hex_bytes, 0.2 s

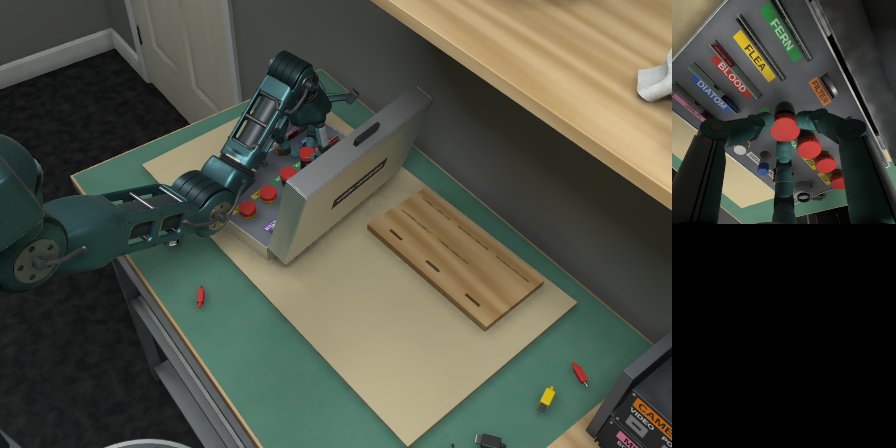R -45 940 1039, 1 100 0, -30 0 -95, 28, tips 0 -21 152, 20 11 152, -20 12 152. Base. Camera 1900, 1 75 67, 100 -1 0

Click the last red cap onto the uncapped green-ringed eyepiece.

8087FE844800800800E9A800800800800800800800800800800800800
